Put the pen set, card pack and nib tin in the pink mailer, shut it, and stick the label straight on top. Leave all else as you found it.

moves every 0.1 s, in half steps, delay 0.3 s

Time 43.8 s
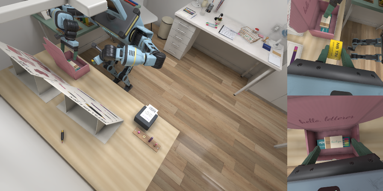C556 R388683446477591466410494544101e355651524 L444675426448576538560500580039e547647419

R445442522510446503460 L432520524
R443452516508444502460 L425522525e433486493
R441464511508444502460 L424522526e429486495
R443472508510446503469 L424522526
R447480501512448502500 L424522526
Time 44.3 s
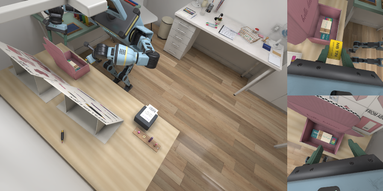C556 R373664453493594468401489489060e350646534 L427680432448577538560500580039e533646417

R451486494514448503500 L425522525
R455490491516446504500 L425522525
R457492490519448503500e532470467 L426522526
R465492490519454503500e539460462 L432520524
R470492488519460503500 L441516520
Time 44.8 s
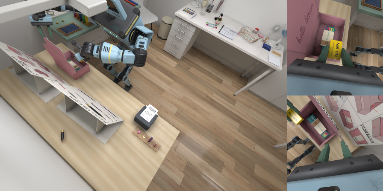C556 R359660452504598481419492442036e352644531 L406686439448577538560500580039e513646417

R478496490514470503500 L457512515
R486500492510480503500 L472510510
L486504504
R500498500502498501500
L500498500
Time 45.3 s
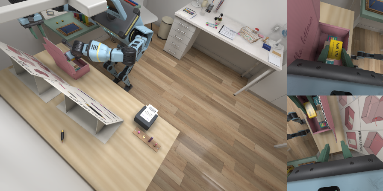C556 R353659450506600495439500421036e363638520 L394690443448576538559500580039e499647419

R500500500
hold
hold
L499514497501500498500
L497530496e493506501
L494548494e489516499
